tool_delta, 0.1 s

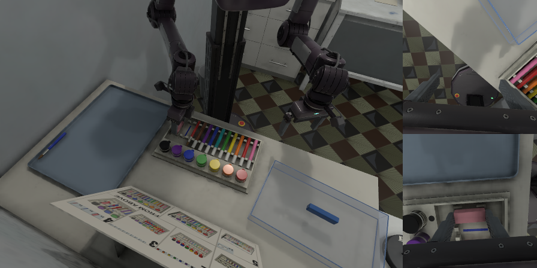R -71 637 489, -15 99 0, 39 6 92, 55. L 336 572 429, 0 100 0, -98 0 -22, 110. Base. Camera 670, 2 82 58, 100 -2 0

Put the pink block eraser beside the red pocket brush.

R500500502499497500490 L500500500 B500500500
